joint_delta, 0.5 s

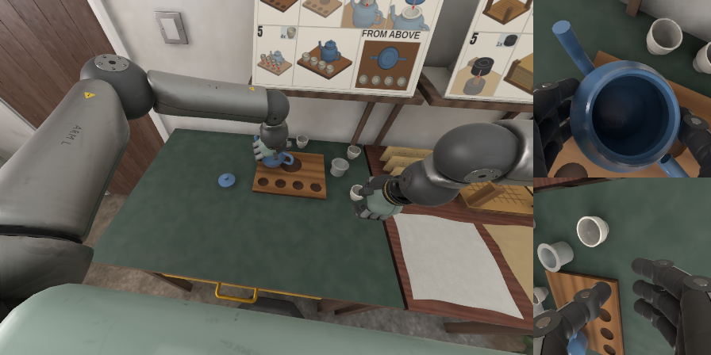R joints 119 53 -116 143 -74 -17 -3, 449 -227 921, 42 0 -91, -91 -1 -42, 20, tips 0 -20 145, 23 18 147, 0 18 146, -23 18 147. L joints 99 15 -110 91 -68 -26 -86, 667 58 871, 56 7 -83, 29 -95 12, 94, tips 0 59 145, 23 -47 147, 0 -53 147, -23 -51 147. Torso joints 662. Base. Camera 131 9 1383, 62 8 -78, 13 -99 0

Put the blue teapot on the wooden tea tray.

R499500500500500499500501t500500500i500499500m500500500r500500500 L518379463409439554670485t500474500i500513499m500514500r500514500 B500500500
